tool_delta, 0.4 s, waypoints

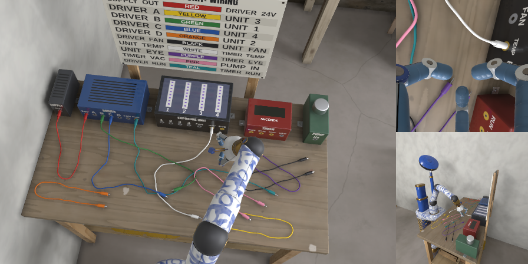R 104 1394 568, -30 89 35, 40 -22 89, 28, tips 0 -22 133, 19 11 133, -19 11 133. Base. Camera 1478, 0 91 42, 100 0 0

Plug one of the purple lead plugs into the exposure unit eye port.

R411508505504518478501t500500500i500500500m500500500 B500500500
